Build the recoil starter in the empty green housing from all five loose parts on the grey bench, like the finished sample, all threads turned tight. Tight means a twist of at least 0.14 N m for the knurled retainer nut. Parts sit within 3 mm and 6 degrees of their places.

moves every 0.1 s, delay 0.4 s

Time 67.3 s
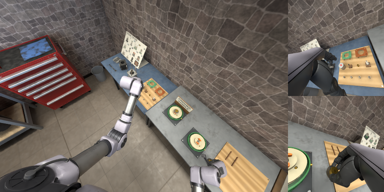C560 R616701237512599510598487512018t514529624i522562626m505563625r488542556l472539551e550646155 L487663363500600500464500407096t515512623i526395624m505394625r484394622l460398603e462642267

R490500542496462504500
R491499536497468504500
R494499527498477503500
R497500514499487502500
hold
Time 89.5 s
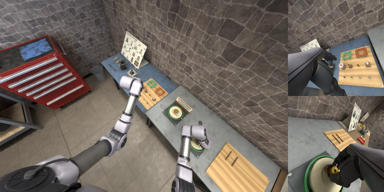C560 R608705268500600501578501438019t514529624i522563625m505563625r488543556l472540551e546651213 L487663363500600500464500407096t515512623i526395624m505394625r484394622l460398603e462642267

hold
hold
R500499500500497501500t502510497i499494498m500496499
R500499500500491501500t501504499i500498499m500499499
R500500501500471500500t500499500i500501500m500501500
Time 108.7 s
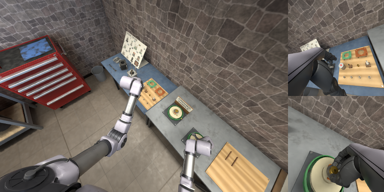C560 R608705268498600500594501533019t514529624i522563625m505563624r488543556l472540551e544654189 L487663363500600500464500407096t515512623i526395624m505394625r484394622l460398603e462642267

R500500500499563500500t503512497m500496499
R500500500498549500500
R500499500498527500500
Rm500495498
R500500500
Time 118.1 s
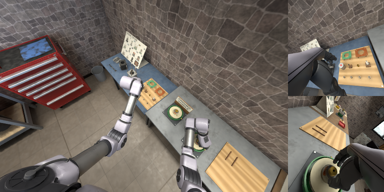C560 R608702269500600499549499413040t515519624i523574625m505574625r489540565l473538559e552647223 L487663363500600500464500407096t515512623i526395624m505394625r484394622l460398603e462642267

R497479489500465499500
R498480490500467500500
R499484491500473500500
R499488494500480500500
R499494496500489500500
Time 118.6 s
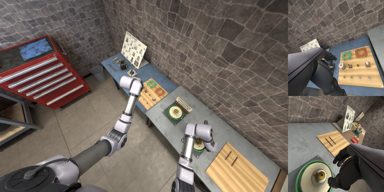C560 R607689264500600500585500448040t515520624i523574625m505574625r489540566l473538559e545652210 L487663363500600500464500407096t515512623i526395624m505394625r484394622l460398603e462642267

R500497499
hold
hold
hold
hold
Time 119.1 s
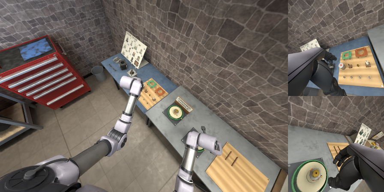C560 R606683261500600499598500482040t515520624i523574625m505574625r489540566l473538559e541654197 L487663363500600500464500407096t515512623i526395624m505394625r484394622l460398603e462642267

hold
hold
hold
hold
hold
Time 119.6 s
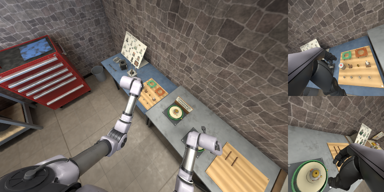C560 R606683261500600499598500482040t515520624i523574625m505574625r489540566l473538559e541654197 L487663363500600500464500407096t515512623i526395624m505394625r484394622l460398603e462642267

hold
hold
hold
hold
hold
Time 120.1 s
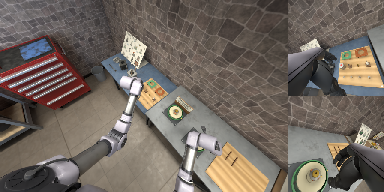C560 R606683261500600499598500482040t515520624i523574625m505574625r489540566l473538559e541654197 L487663363500600500464500407096t515512623i526395624m505394625r484394622l460398603e462642267

done
